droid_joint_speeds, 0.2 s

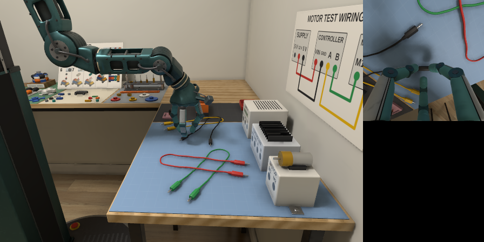R joints 3 6 82 17 -52 154, 480 5 36, 0 0 -100, -96 -30 0, 27, tips 0 -22 153, 19 11 152, -19 11 153. Torso joints 811. Base. Camera 443 -695 364, 3 92 -39, 100 -5 -3

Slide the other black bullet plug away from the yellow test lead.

[0.01, 0.05, -0.34, 0.08, 0.28, -0.13, 0.81, 0.000, 0.000, 0.000, 0.000, 0.000, 0.000, 0.000, 0.000, 0.000, 0.000, 0.000, 0.000, 0.00]
